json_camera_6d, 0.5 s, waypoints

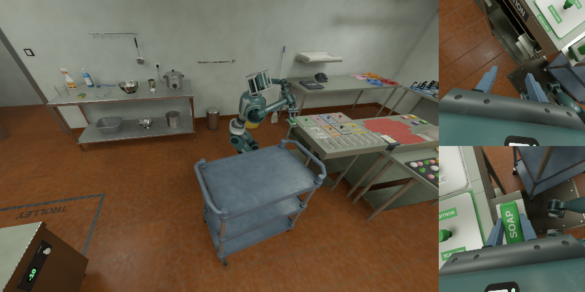R 755 -275 1804, 4 98 18, -99 7 -12, 34. L 782 -532 1994, 37 86 34, -59 51 -63, 61. Base. Camera 1882, 3 -76 -64
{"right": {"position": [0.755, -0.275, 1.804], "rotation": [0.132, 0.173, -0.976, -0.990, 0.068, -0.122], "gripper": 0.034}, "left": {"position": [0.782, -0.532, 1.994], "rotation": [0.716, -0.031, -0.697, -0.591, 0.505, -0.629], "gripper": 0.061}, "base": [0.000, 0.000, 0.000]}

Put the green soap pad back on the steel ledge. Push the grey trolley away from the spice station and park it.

{"right": {"position": [0.755, -0.271, 1.807], "rotation": [0.135, 0.177, -0.975, -0.990, 0.063, -0.126], "gripper": 0.060}, "left": {"position": [0.782, -0.532, 1.994], "rotation": [0.716, -0.031, -0.697, -0.591, 0.505, -0.629], "gripper": 0.061}, "base": [0.000, 0.000, 0.000]}
